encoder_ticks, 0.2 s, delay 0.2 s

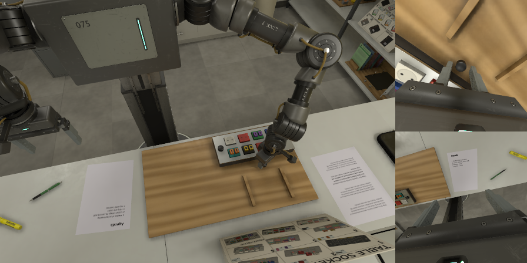R joints 123 33 -102 140 -72 22 -162, 367 -202 428, 0 0 -100, 0 -100 0, 110. L joints 65 60 -114 95 -46 -16 -31, 381 456 33, -1 0 -100, 46 -89 0, 41. Torso joints 849. Base. Camera 745 130 935, -54 7 -84, 20 98 -4
3449,2419,886,3642,1226,2304,205,110,2788,2727,756,3128,1528,1870,1699,41,849,0,0,2048

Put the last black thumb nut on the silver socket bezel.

3449,2419,886,3642,1226,2304,205,110,2774,2718,755,3111,1543,1871,1691,41,849,0,0,2048
